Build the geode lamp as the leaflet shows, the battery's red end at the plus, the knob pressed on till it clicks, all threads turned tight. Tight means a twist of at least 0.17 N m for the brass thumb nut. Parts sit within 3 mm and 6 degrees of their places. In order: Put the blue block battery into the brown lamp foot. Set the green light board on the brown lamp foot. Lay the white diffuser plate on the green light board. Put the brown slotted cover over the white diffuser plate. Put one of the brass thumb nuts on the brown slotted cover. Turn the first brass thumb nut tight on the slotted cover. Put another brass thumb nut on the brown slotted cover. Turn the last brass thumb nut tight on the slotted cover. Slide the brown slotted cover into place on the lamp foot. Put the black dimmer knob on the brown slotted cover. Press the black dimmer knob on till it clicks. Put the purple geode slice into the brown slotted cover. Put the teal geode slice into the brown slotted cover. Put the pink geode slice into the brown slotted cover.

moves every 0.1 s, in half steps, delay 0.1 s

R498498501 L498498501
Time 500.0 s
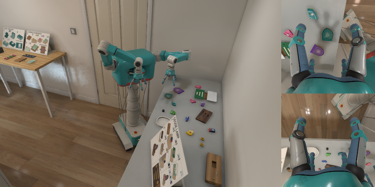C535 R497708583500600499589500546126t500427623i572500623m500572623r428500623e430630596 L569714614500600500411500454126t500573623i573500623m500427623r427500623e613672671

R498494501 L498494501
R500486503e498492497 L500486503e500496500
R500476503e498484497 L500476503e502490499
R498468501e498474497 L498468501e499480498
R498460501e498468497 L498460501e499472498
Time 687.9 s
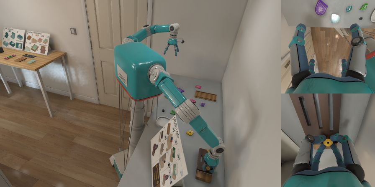C535 R607748414500600500537500407019t500484622i516500623m500516623r483500623e559641421 L570654643500600500545500411126t500573623i573500623m500427623r427500623e515620687

hold
R498496501500508500500
R498496501500548500500
R498496501500592500500
R498496501500612500500
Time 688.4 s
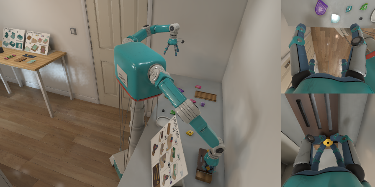C535 R607748414500600500522500402019t500484622i516500623m500516623r484500623e559641421 L571654643500600500545500411126t500573623i573500623m500427623r427500623e515620687

R498496501500616500500
R498496501502616501500
R500496500502616501500
R501496502501618502500t500512494i482500490m500481490r520500490
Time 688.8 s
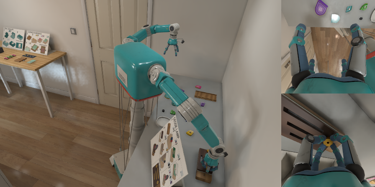C535 R607748414500600500441500419019t500484622i516500623m500516623r484500623e561639422 L571654643500600500545500411126t500573623i573500623m500427623r427500623e515620687

R499496502500618500500t500510495i484500491m500484491r518500491
R499496502500616500500
R500496500501616502500t500511494i482500490m500481490r520500489
R500496500501618502500t500513493i479500488m500479488r522500487
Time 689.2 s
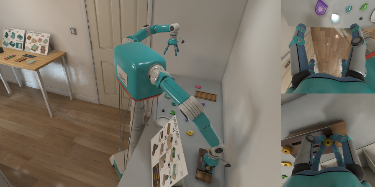C535 R607748414500600500400500494019t500484622i516500623m500516623r484500623e563637423 L571654643500600500545500411126t500573623i573500623m500427623r427500623e515620687

R500496500500618500500t500515492i477500486m500477486r524500485
R500496500500616500500t500513493i479500488m500479488r522500487
R498496501501616502500t500510495i484500491m500484492r517500491
R500496500501616502500
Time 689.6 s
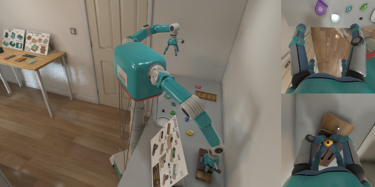C535 R607748414500600500432500574018t500484622i516500622m500516622r484500623e565636424 L570654643500600500545500411126t500573623i573500623m500427623r427500623e515620687

R500496500501618502500
R498496501500616500500e504500501
R498496501500616500500
R498496501501616502500
